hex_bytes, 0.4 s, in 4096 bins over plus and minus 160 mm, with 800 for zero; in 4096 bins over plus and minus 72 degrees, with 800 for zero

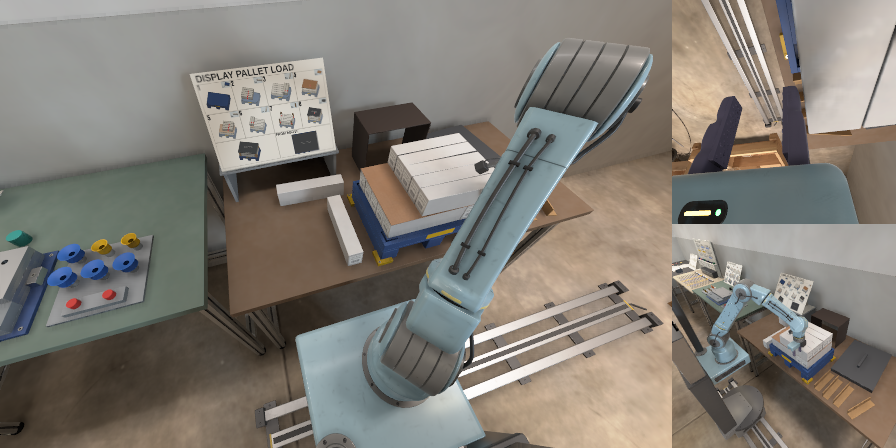R 462 520 514, -1 100 0, -29 0 96, 39. Base. Camera 771, 0 80 60, 100 0 0

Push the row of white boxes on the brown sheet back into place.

7EC8698B280080080074D800800800
